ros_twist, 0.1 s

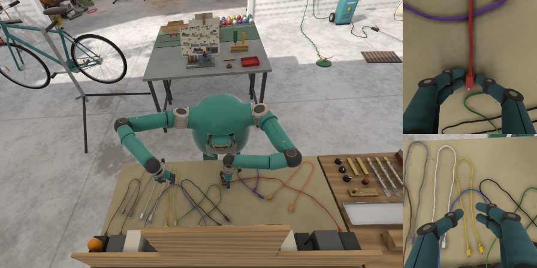R 372 -308 993, -22 6 -97, 1 100 6, 22, tips 0 -20 146, 12 18 147, -12 19 147. L 324 14 867, -2 -11 -99, 98 20 -4, 22, tips 0 20 145, 12 -19 146, -12 -19 146. Base. Camera 977 -1 2038, -67 -9 -74, -2 99 -10

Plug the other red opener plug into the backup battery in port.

right_twist: {linear: {x: 0.000, y: 0.000, z: 0.000}, angular: {x: 0.00, y: 0.00, z: 0.00}}
right_gripper: {position: 0.022}
right_thumb: {thumb_x: 0.000, thumb_y: 0.000, thumb_z: 0.000}
right_index: {index_x: 0.000, index_y: 0.000, index_z: 0.000}
right_middle: {middle_x: 0.000, middle_y: 0.000, middle_z: 0.000}
left_twist: {linear: {x: 0.000, y: 0.000, z: 0.000}, angular: {x: 0.00, y: 0.00, z: 0.00}}
left_gripper: {position: 0.014}
left_thumb: {thumb_x: 0.000, thumb_y: 0.000, thumb_z: 0.000}
left_index: {index_x: 0.000, index_y: 0.000, index_z: 0.000}
left_middle: {middle_x: 0.000, middle_y: 0.000, middle_z: 0.000}
cmd_vel: {linear: {x: 0.000, y: 0.000}, angular: {z: 0.00}}
